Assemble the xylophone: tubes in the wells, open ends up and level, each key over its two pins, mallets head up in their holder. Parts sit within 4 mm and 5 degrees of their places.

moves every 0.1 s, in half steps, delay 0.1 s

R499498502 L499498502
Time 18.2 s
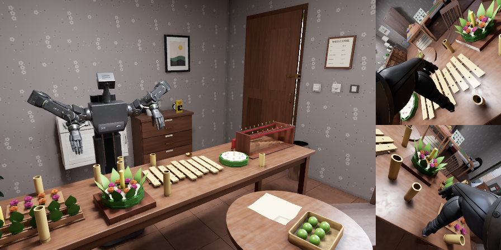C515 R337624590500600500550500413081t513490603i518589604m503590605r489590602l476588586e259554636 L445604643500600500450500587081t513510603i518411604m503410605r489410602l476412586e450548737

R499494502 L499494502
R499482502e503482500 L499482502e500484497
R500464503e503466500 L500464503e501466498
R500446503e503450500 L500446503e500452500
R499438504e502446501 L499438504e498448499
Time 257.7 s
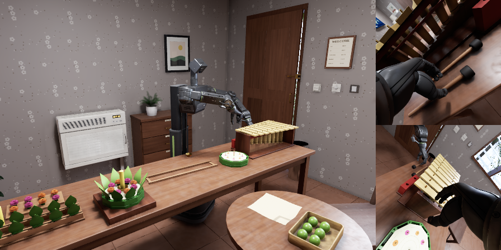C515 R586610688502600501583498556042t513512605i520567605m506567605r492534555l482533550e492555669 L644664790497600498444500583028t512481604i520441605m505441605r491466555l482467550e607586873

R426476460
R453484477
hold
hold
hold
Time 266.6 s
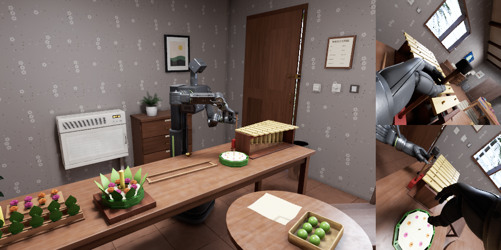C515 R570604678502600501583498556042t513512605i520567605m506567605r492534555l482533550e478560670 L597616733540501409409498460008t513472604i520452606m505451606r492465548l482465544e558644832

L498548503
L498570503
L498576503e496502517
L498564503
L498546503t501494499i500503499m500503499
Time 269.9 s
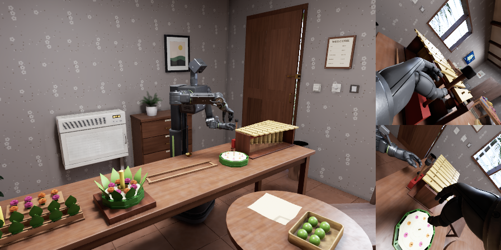C515 R570604679502600501583498556042t513512605i520567605m506567605r492534555l482533550e478560670 L593632742540501408409499460026t512480605i520441605m505442606r492466555l482467550e553645845

L525512527526518491500e551480549
L533516526531522490500e562474554
L536516528535526488500e567466557
L538516529537526489500e570460557
R498498503 L537516531538526488500e572454554
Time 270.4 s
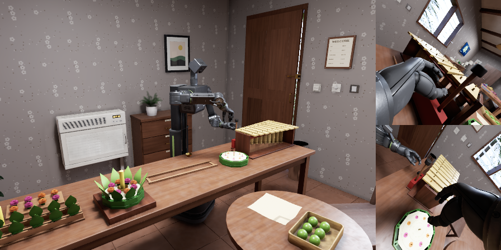C515 R570604678501600501583498556042t513512605i520567605m506567605r492534555l482533550e478560670 L596635748530514406405509471026t512480605i520441605m505442606r492466555l482467550e563641857

L536516528538526488500
L536516528538528488500
L538516527538528488500
L538516527538528488500
L538518527538526488500
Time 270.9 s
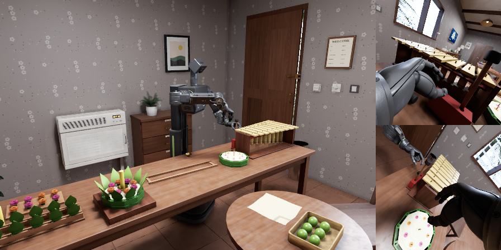C515 R570604678502600501583498556042t513512605i520567605m506567605r492534555l482533550e477560670 L604640754513539409403522496026t512480605i520441605m505442606r492466555l482467550e578630868

L535518527540526489500
L535518527540526489500
L536516525540528489500
L536518525537528489500e555428509
L536516525537528489500
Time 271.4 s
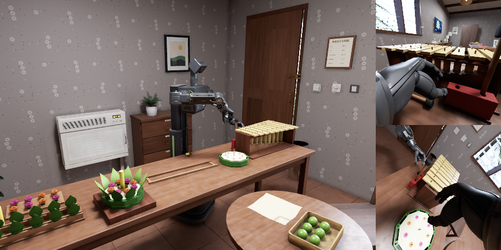C515 R570604679502600501583498556042t513512605i520567605m506567605r492534555l482533550e477560670 L612646760499566425408528526026t512480605i520441605m505442606r492466555l482467550e591616874

L536518525538526488500
L536518525538526488500
L534518524538526488500
L534518524540526489500
L534518524540528489500
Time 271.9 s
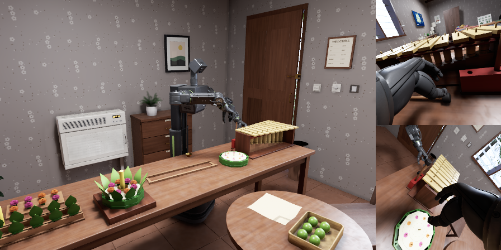C515 R570604679501600501583498556042t513512605i520567605m506567605r492534555l482533550e477560670 L620651766493585448418525551026t512480605i520441605m505442606r492466555l482467550e600602874

L534518524540528489500
L533518523538528488500
L533518523538526488500
L532520520538526488500e529456462
L537524507537524489500e531460449
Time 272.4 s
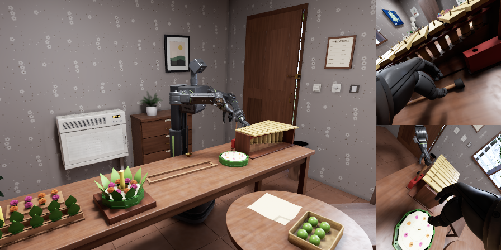C515 R570604679501600501583498556042t513512605i520567605m506567605r492534555l482533550e477560670 L628656772493597477432513573026t512480605i520441605m505442606r492466555l482467550e607591870

L542528493531522490500
L537534479521514495500
L526536477510508497500
L514528483
hold
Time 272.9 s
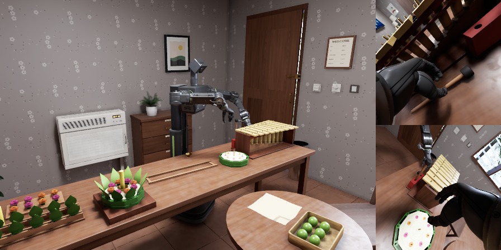C515 R570604678501600501583498556042t513512605i520567605m506567605r492534555l482533550e477560670 L636663771496600497444500583026t512480605i520441605m505442606r492466555l482467550e613586858

hold
hold
hold
L498508503
L496520502
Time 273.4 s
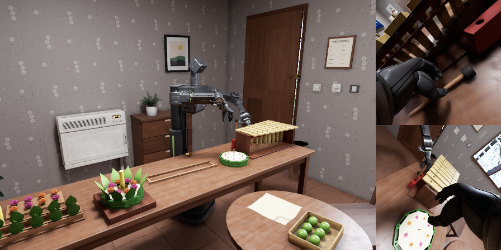C515 R570604679502600501583498556042t513512605i520567605m506567605r492534555l482533550e477560670 L637665770497600498444500583026t512480605i520441605m505442606r492466555l482467550e613587857

L496528502
L497532500
L499532502
L499530502
L499518502
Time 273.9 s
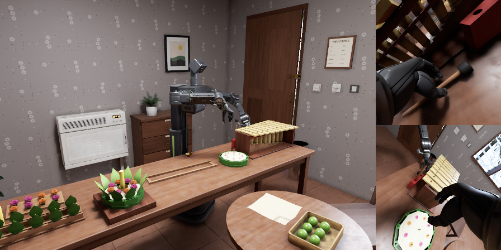C515 R570604679501600501583498556042t513512605i520567605m506567605r492534555l482533550e477560670 L637670770496600498444500583026t512480605i520441605m505442606r492466555l482467550e612591855

hold
L499500502
Lt500497500i500502500m500504499
Lt500494500i500504500m500506499
hold
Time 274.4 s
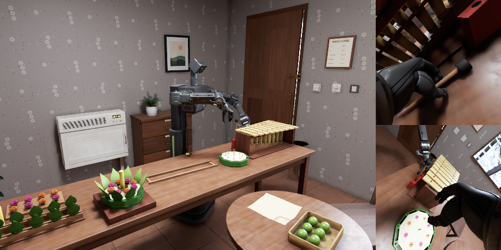C515 R570604679502600501583498556042t513512605i520567605m506567605r492534555l482533550e477560670 L637673770497600497444500583024t512479605i520442605m505444605r492466555l482467550e612592855

Lt500495500i500504500m500505500
Lt500495500i500504500m500504500
Lt500495500i500504500m500504500
Lt500495500i500504500m500505500
Lt500500499i500504500m499500500
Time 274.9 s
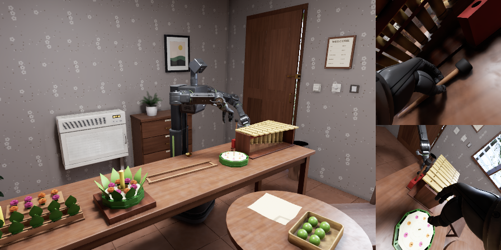C515 R570604679501600501583498556042t513512605i520567605m506567605r492534555l482533550e477560670 L637673770497600497444500583010t512472605i520448605m506450605r492466555l482467550e612592855

Lt500501499i500504500
Li500505500m500499499
Lt501493499i499500500m500504499l500500499
L499500502500502500500t501488497i499501499m500506498r500500498l500500498
L498496503
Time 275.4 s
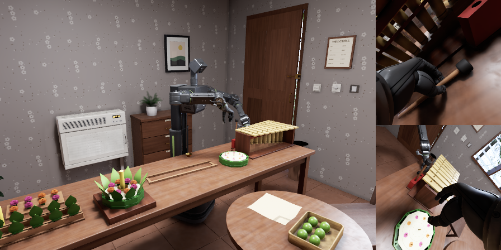C515 R570604679501600501583498556042t513512605i520567605m506567605r492534555l482533550e477560670 L637673770497600497444500583009t512472604i520451606m505451605r492466555l482467550e612592855

L492476511t501491498i499503499r500500497l501500498
L486448520l501500498
L485414524r500500498e503448541
L484392523498498499500r500500498l500500498e502438543
L485384511490492503500
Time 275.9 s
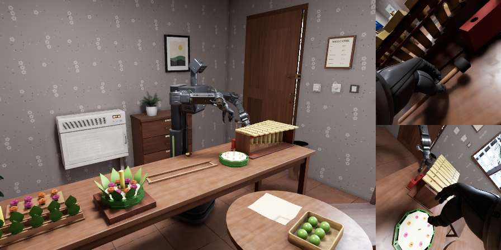C515 R570604679501600501583498556042t513512605i520567605m506567605r492534555l482533550e477560670 L635663773497600497445501583008t513471605i520450606m505451605r492466552l483467547e612588859

L484390498483486507500t500492497i500504498r500500498l500500498
L485410487473480510500
L483430483468478511500
L482446480463476511500r500499499l500499499
L481454482462474512500
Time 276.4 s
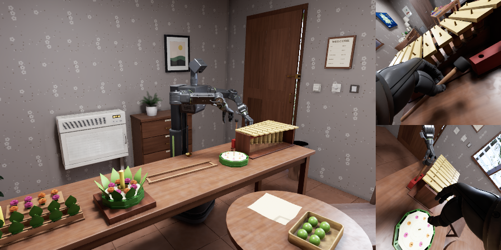C515 R570604679501600501583498556042t513512605i520567605m506567605r492534555l482533550e477560670 L631642771493598480434510575008t513471604i520450605m505451605r492466550l482467545e610581868

L479460481462474512500
L479462481462474512500
L479466481463474511500t499492498i499503499r499499499l500499499
L479468481463474511500
L479470481463474511500
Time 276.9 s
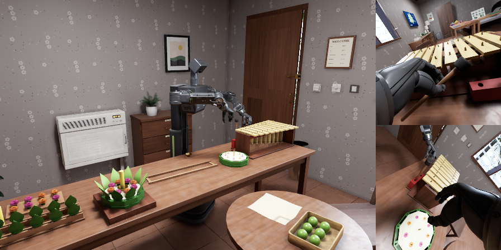C515 R570604679501600501583498556042t513512605i520567605m506567605r492534555l482533550e477560670 L627634765492588452420523555008t512471604i520450605m505451605r492465549l482466544e607587873

L479470481462474512500e487538501
L479472481462474512500e486542495
L479472478462474512500
L479472478463474511500
L478472479463474511500
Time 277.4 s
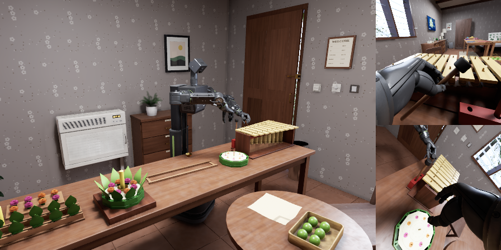C515 R570604679501600501583498556042t513512605i520567605m506567605r492534555l482533550e477560670 L623627759497570429409527531008t512471605i520450605m505451605r491465548l482465543e603596874

L478472479463474511500
L478472479462472512500
L479472478462472512500
L477474477462474512500e480558459
L477474477463474511500
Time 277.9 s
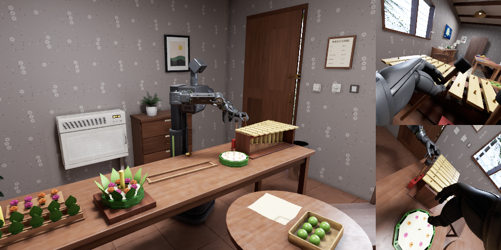C515 R570604679501600501583498556042t513512605i520567605m506567605r492534555l482533550e477560670 L619620754508548413403524504008t512471605i520450605m505451605r491465548l482465543e599609869

L477474477463474511500
L477472477465474512500
L477472477463474511500e455568439
L476472475463474511500e435580432
L476474475463474511500e414588427
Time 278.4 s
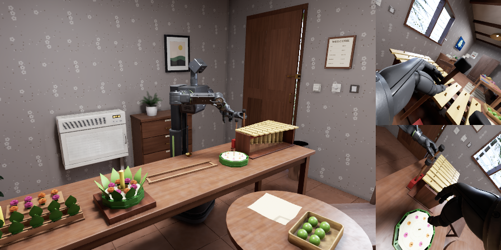C515 R570604678501600501583498556042t513512605i520567605m506567605r492534555l482533550e477560670 L615613748523524406403514480008t512471605i520450605m505451605r491465548l482465543e593622858

L477474477463474511500e399586421
L479480478465474512500e392574421
L484502484474480509500e400556444
L490524493484488506500
L496528499492494501500
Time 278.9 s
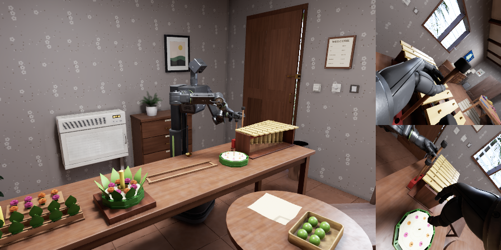C515 R569604678502600501583498556042t513512605i520567605m506567605r492534555l482533550e477560670 L612609743538504408407500462008t512471605i520450605m505451605r491465548l482465543e572639842

hold
hold
L499500502
hold
hold
Li500502500m500506497
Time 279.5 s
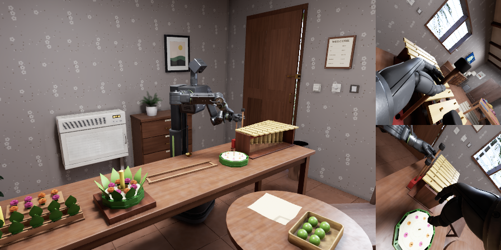C515 R570604678501600501583498556042t513512605i520567605m506567605r492534555l482533550e477560670 L611613742540501409409498460008t512471605i520450605m505451605r491465548l482465543e567641841

L501502508
L506508519
L508510520
L506506516
L501502508
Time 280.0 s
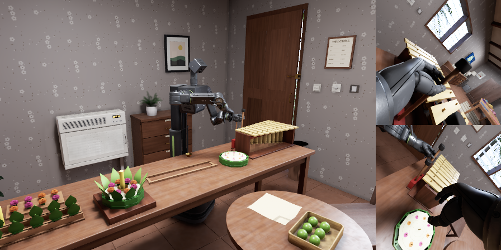C515 R570604678502600501583498556042t513512605i520567605m506567605r492534555l482533550e477560670 L612614744540501408409498460008t512471605i520450605m505451605r491465548l482465543e567641843

hold
hold
L503498495
L507496490
L507496490
